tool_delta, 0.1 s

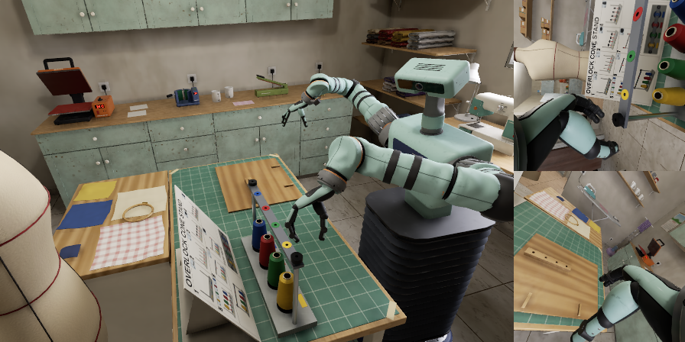R 151 466 1268, 0 100 0, -97 0 24, 81, tips 13 -10 103, 18 89 104, 3 90 105. L 96 444 502, 1 85 -53, 100 1 3, 43, tips 13 -12 104, 20 -67 105, 6 -67 105. Base. Camera 1607, -2 48 88, 100 4 0

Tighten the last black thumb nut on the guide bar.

R500500500 L499527487498518497501t500501500i500500500m500500500 B500500500
